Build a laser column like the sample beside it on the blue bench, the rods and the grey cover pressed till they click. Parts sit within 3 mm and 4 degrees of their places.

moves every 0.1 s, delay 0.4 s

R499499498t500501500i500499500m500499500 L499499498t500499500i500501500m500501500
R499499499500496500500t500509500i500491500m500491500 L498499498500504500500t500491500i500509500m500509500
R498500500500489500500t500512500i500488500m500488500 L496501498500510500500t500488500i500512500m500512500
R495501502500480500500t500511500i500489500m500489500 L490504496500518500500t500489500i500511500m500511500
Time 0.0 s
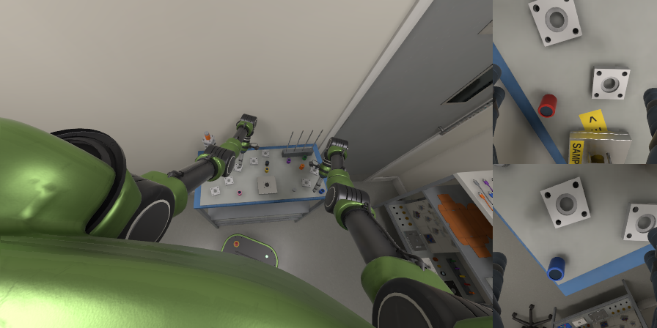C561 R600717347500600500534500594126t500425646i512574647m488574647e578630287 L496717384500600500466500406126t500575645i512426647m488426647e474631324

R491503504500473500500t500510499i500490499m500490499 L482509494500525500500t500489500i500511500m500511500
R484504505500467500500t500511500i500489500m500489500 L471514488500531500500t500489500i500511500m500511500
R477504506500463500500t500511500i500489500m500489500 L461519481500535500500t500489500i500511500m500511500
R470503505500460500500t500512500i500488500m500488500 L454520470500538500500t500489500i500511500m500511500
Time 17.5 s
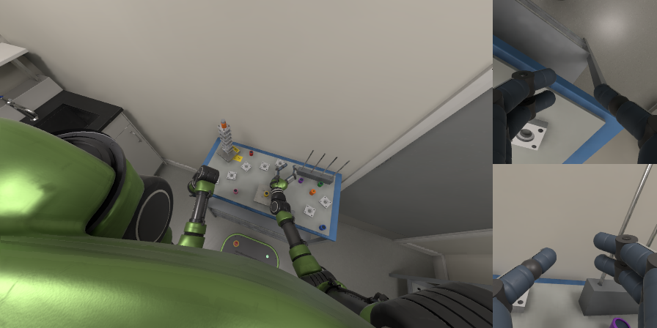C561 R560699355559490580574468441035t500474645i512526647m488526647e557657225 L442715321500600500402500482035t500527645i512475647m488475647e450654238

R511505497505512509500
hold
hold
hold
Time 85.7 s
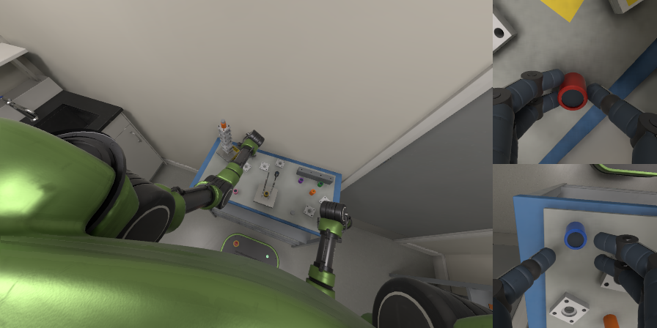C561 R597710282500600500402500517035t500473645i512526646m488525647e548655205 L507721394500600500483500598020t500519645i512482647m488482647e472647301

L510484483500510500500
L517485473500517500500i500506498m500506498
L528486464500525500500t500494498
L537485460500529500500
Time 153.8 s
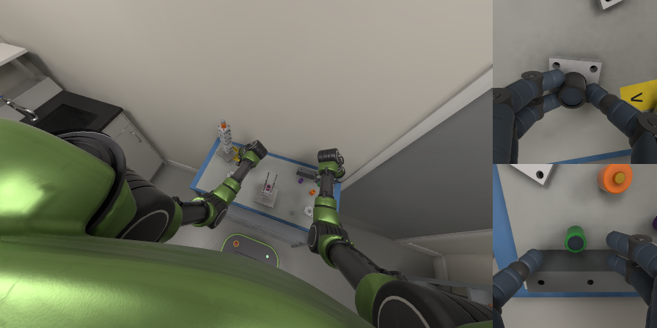C561 R606711340500600500403500525058t500461645i512537646m488536646e566650261 L498719370500600500424500565018t500517645i512482646m488483646e467653285

Lt500501500i500498500m500498500
Lt500503500i500497500m500497500
Lt500504499i500496499m500496500
Lt500509500i500492500m500492500
Lt500516500i500484500m500484500
Lt500517500i500484500m500483500
Li500488500
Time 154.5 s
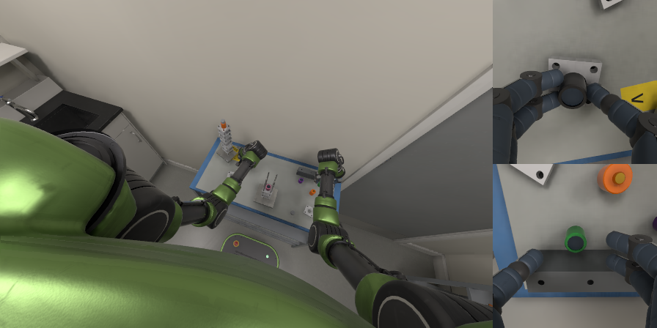C561 R606711340500600500403500525058t500461645i512537646m488536646e566650261 L499719370500600500424500565021t500519646i512481646m488481646e467653285

hold
hold
hold
L499502498
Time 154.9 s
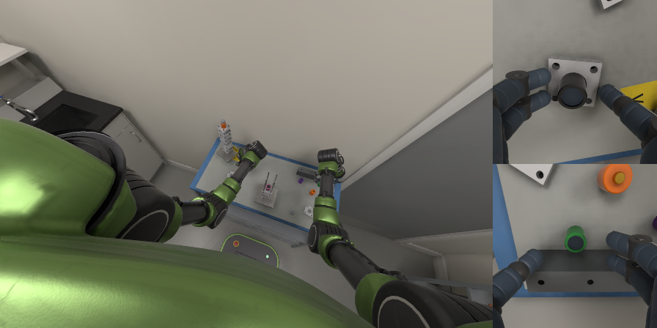C561 R606711340500600500403500525058t500461645i512537646m488536646e566650261 L499719370500600500424500565049t500534645i512467646m488467646e467653285

L498506497
L497509495
L497510495
L498508495
L499505497
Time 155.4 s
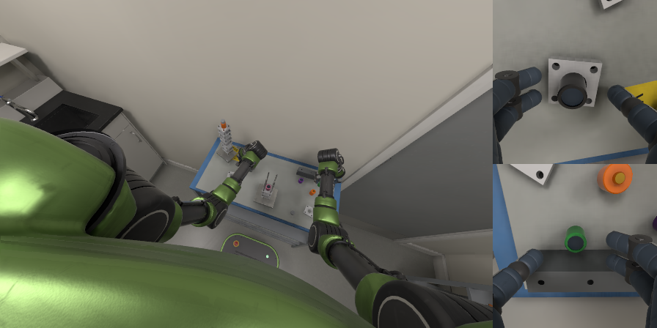C561 R606711340500600500403500525058t500461645i512537646m488536646e566650261 L499719370500600500424500565061t500540645i512462646m488461646e467653285

hold
hold
Lt500496501i500504501m500504501
Lt500495501i500505501m500505501
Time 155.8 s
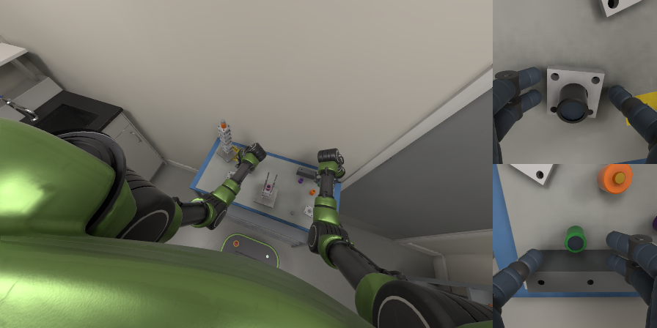C561 R606711340500600500403500525058t500461645i512537646m488536646e566650261 L498722369500600500424500565061t500540645i512462646m488461646e466654284

Lt500495500
Lt500495500i500505500m500505500
Lt500495500i500505500m500505500
Lt500495500i500505500m500505500
Lt500495500i500505500m500505500
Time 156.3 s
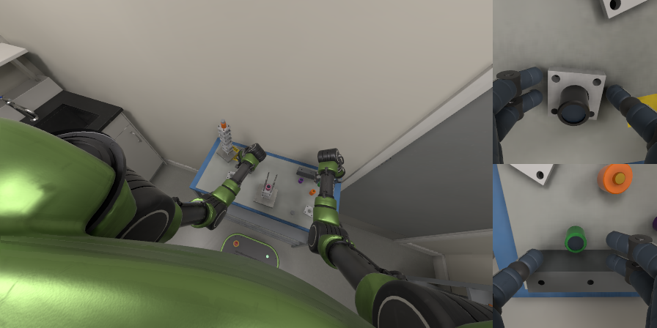C561 R606711340500600500403500525058t500461645i512537646m488536646e566650261 L498723369500600500424500565057t500538646i512463647m488463647e466654284

Lt500499500i500501500m500505500
Lt500498500i500501500m500501500
Lt500494498i500504499m500503499
Lt500491498i500506499m500506499
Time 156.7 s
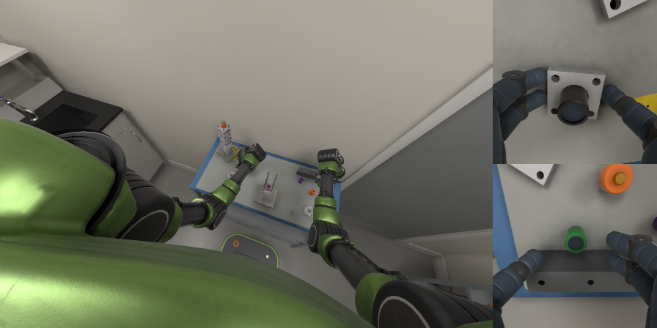C561 R606711340500600500403500525058t500461645i512537646m488536646e566650261 L498722369500600500424500565049t500533646i512467647m488467647e466654284

Lt500490498i500508499m500507499
L499499499i500508499
L499490499500501500500
L499477498500504500500
L501461494500510500500
L503449488500517500500
L506442480500522500500
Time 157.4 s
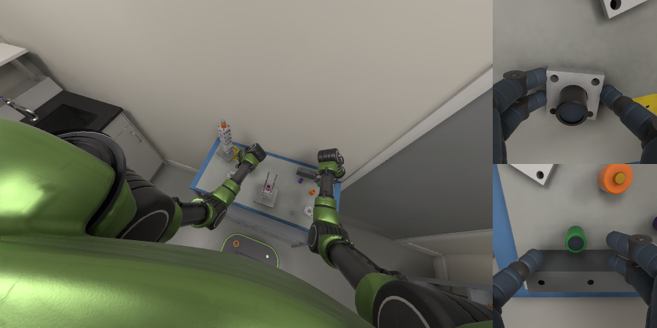C561 R606711340500600500403500525058t500461645i512537646m488536646e566650261 L498723368500600500424500565045t500531645i512468646m488468646e466654284

L508437474500525500500
L511437470500527500500
L514437467500527500500
L516438468500528500500
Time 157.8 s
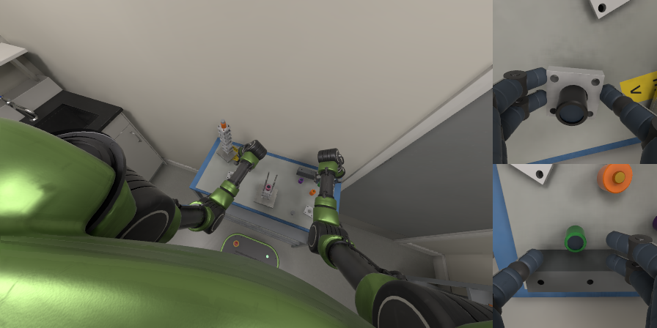C561 R606711340500600500403500525058t500461645i512537646m488536646e566650260 L499711366500600500432500573045t500531645i512468647m488468647e464655281

L518438467500527500500
L519437469500528500500
L519437470499527500500
L520438470499528500500
